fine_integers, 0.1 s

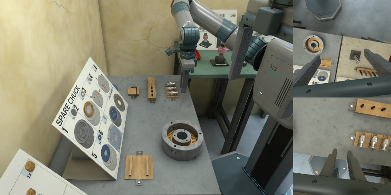R 417 -253 95, 0 0 -100, -30 -95 0, 30. L 527 221 414, 0 0 -100, 0 100 0, 128. Base. Camera 846 473 648, -25 -76 -59, -95 32 0
41703,-25343,9545,-31037,4824,2,2972,52741,22102,41362,22,-31395,0,12800,0,0,0

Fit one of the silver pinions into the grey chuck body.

41336,-30790,8028,-31043,4836,7,3624,52725,22011,41388,20,-31403,-21,12800,-6,1,2
